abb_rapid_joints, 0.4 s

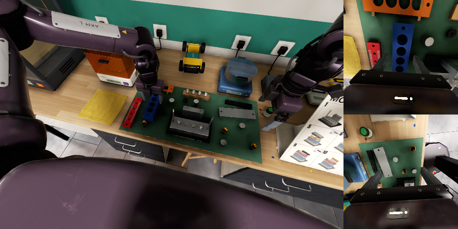R joints 127 50 -121 115 -79 20 60, 440 -231 955, 0 0 -100, -100 0 0, 110. L joints 110 38 -127 101 -63 11 -29, 484 200 832, 0 0 -100, 0 -100 0, 70. Torso joints 664. Base. Camera 121 16 1359, 50 13 -86, 24 -97 0
T_ROB_R: MoveAbsJ [126.8,50.0,-120.9,114.7,-79.0,19.8,60.2], vmax, fine, tool0;
T_ROB_R: g_MoveTo 110.0;
T_ROB_L: MoveAbsJ [109.8,37.8,-126.5,101.2,-63.4,10.7,-29.3], vmax, fine, tool0;
T_ROB_L: g_MoveTo 70.0;
Set_torso [664.2];
Set_base [0.0,0.0,0.0];

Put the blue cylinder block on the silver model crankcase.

T_ROB_R: MoveAbsJ [126.8,50.0,-120.9,114.8,-79.0,19.7,60.2], vmax, fine, tool0;
T_ROB_L: MoveAbsJ [107.0,37.2,-127.2,99.9,-61.3,8.8,-29.7], vmax, fine, tool0;
Set_base [0.0,0.2,0.0];
